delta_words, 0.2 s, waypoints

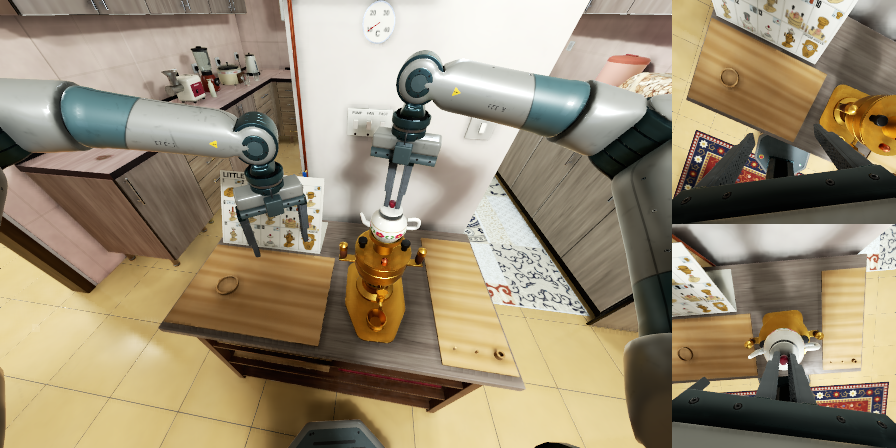R 140 339 444, 0 100 0, 93 0 -36, 15. L -134 414 376, 0 100 0, 91 0 42, 108. Camera 1521, 0 68 73, 100 0 0

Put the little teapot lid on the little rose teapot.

R down 7 near 1 tipaway 0 close 15 L right 0
